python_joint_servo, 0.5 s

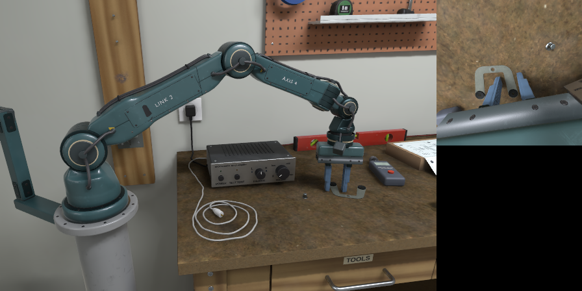R joints 46 60 60 7 62 109, 412 -453 875, -6 -2 -100, -33 94 0, 33. Camera -396 -538 1271, 82 46 -34, 48 -88 -3
arm.servo_j([0.798, 1.041, 1.040, 0.130, 1.085, 1.895])
arm.gripper.move(0.033)

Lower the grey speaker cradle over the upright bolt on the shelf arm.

arm.servo_j([0.798, 1.044, 1.041, 0.129, 1.081, 1.896])
arm.gripper.move(0.011)
